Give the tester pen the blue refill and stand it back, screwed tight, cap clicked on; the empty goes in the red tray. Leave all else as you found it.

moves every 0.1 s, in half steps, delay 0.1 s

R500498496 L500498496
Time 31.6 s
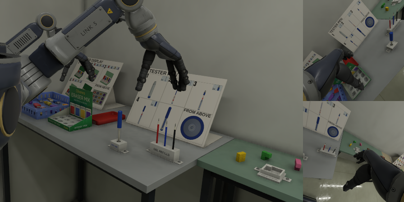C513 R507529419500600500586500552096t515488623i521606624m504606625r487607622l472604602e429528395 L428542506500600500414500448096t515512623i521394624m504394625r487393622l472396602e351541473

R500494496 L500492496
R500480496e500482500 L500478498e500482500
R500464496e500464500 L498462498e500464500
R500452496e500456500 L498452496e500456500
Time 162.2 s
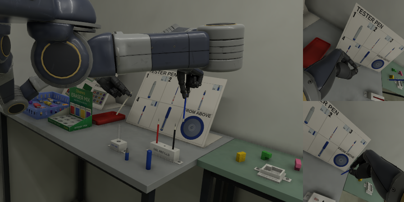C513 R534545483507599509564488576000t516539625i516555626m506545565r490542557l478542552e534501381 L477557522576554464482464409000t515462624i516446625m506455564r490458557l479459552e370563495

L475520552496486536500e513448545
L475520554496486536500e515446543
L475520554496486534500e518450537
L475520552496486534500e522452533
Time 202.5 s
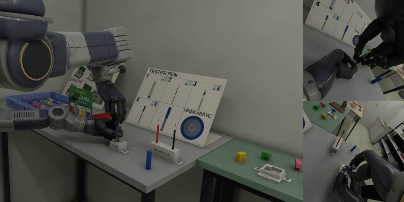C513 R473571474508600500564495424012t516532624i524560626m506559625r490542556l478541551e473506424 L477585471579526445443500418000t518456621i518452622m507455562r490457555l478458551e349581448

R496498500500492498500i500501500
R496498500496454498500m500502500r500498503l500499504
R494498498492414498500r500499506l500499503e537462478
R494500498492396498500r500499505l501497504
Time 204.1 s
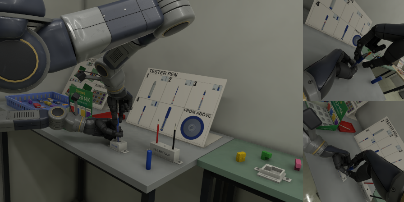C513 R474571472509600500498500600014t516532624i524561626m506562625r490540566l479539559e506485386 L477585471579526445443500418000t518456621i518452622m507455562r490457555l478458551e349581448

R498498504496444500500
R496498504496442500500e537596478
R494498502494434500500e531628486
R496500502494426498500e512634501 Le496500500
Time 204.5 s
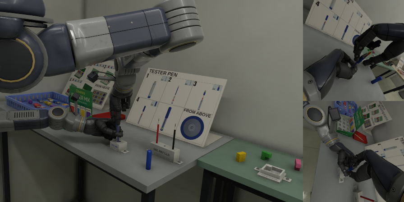C513 R474571473508600500462503593014t516532624i524561626m506562625r490540566l479539559e511496382 L477585471579526445443500418000t518456621i518452622m507455562r490457555l478458551e349581448

R496500502494420498500e491620523
R496500502492408498500
R496502502490396499500
R494500504490392499500
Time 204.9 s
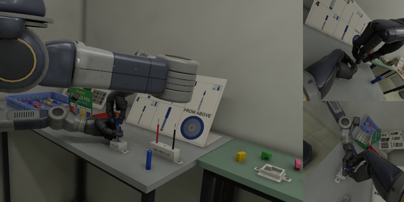C513 R474571473508600500411507546014t516532624i524561626m506562625r490540566l479539559e508521392 L477585471579526445443500418000t518456621i518452622m507455562r490457555l478458551e349581448

R492498504492404498500t499504500i499494500m500496500
R494496502496446498500
Ri500494499m500496500
Rt500499500i500494499m500496500
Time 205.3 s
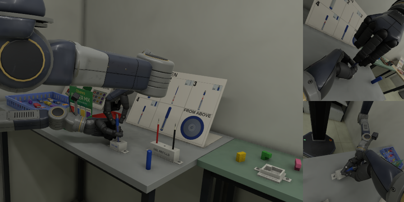C513 R474571473507600500401507493008t515535624i523557626m506558625r490540566l479539559e500520403 L477585471579526445443500418000t518456621i518452622m507455562r490457555l478458551e349581448

Rt500498500i500499500m500496500
R494498502500502498500t501504499i499498499m500499499
R496500502500516498500t501511497i499496498m500497497r500500498l500501498e511494485
R498500500504556498500t502517494i498493497m500494496r500500497l501500497
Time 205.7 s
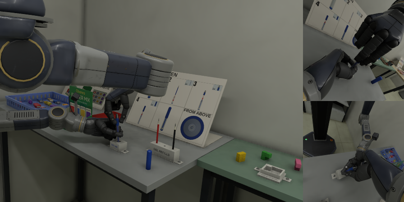C513 R474571473508600500400508495006t515535624i524555625m506556625r490540566l479539559e501519402 L477585471579526445443500418000t518456621i518452622m507455562r490457555l478458551e349581448

R496498500508590500500t501512496m500495497l501500497
R494498500510602499500t501510497r500500497l501501497e553500413
R494498500510602499500t501511496m499493497r500500497l500500497
R494498500510590499500t502513496i498492497m499492497l500500498
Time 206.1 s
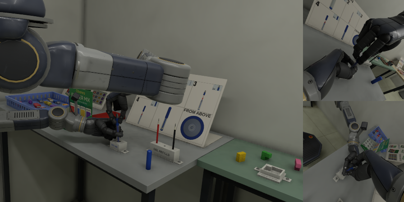C513 R474571473509600499418508556003t515538623i523555625m506557624r491540562l479540555e512519385 L477585471579526445443500418000t518456621i518452622m507455562r490457555l478458551e349581448

R494498502508580502500r499500497l500500498e518466463
R494498502508576500500l500501498
R494498500506574500500t502513495r500501497l500501498e506468492
R494498500506572500500
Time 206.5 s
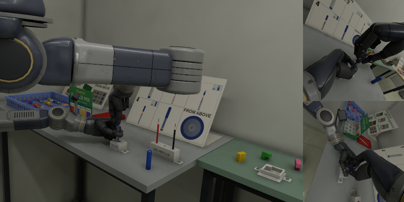C513 R474571473509600500464503593002t515538624i523554625m505556625r490540558l479540553e514511380 L477585471579526445443500418000t518456621i518452622m507455562r490457555l478458551e349581448

R496500502506574500500
R496498502506580500500i499492497r499501499l500501499
R496498502508586500500e477500551
R496498502508594500500
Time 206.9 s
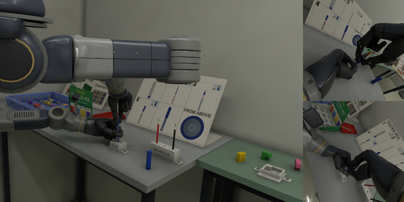C513 R474571473508600500513499599002t515538623i523555625m505556625r490541557l479541552e512510384 L477585471579526445443500418000t518456621i518452622m507455562r490457555l478458551e349581448

R494498502508602500500i498491497m500492497r500502499e453510581
R494498502510608499500
R496498502510608497500e431518586
R496498502508608500500 L481500521
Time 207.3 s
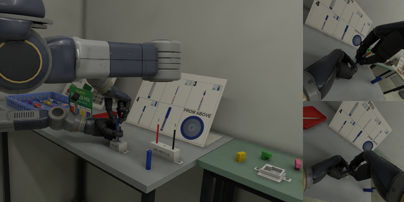C513 R474571473508600502583493555002t515538623i524553625m506555625r490543556l478541551e499513405 L477585471579526445443500418000t518456621i518452622m507455562r490457555l478458551e349581448

R494500500506608500500e426498571
R494500500506608500500t502515495i498494497e422462563
R496498500508608498500e421454555
R496498500508608498500e424466543
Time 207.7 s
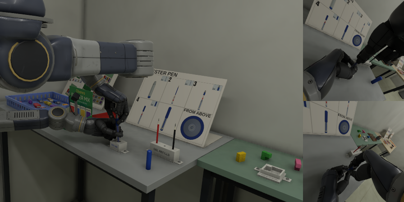C513 R474571473508600500599492487001t514537623i524553625m506555625r490543556l478541551e487511416 L477585471579526445443500418000t518456621i518452622m507455562r490457555l478458551e349581448

R496498500510606499500t502514495m500494497e430480536
R496496500508574500500t501506498i499497499m500497499
R496496500502530500500t500499500i500501500m500501500
R496498500500504500500t500498500i500502500m500502500
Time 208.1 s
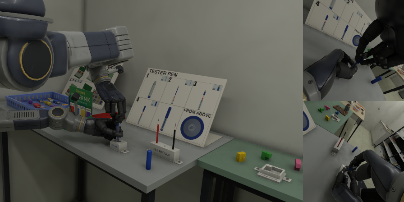C513 R474571473509600500564494423002t514537624i524554625m506555625r490543556l478541551e473507424 L477585471579526445443500418000t518456621i518452622m507455562r490457555l478458551e349581448

Rt500498500i500503500m500503500
R496498500500498500500t500497500i500503500m500503500
Ri500503500
Ri500503500m500502500
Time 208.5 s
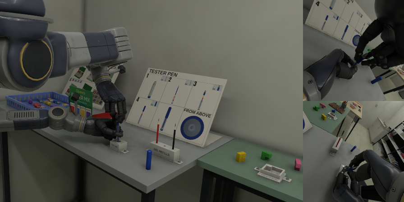C513 R474571473509600500564495424009t514533624i524557625m506559625r490543556l478541551e474506423 L477585471579526445443500418000t518456621i518452622m507455562r490457555l478458551e349581448

R494500502t501500500i500504500m500502500r500499502l501498503
R494500502500498500500t501500500r500498506l500498505
R494500500498466500500r500499504
R494498500494424500500t501499500m501501500r500499507e533462480
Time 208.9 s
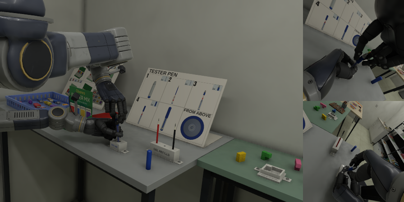C513 R474571473509600501567495426013t515533624i524561625m506561625r490541560l478539555e475506423 L477585471579526445443500418000t518456621i518452622m507455562r490457555l478458551e349581448

R494498500492400498500r500499505l501500502
R494498498490394499500i499500500r500498503
R494498498490392499500r500500502l501500502e555456455
R496498500492392498500r500500501l500500502
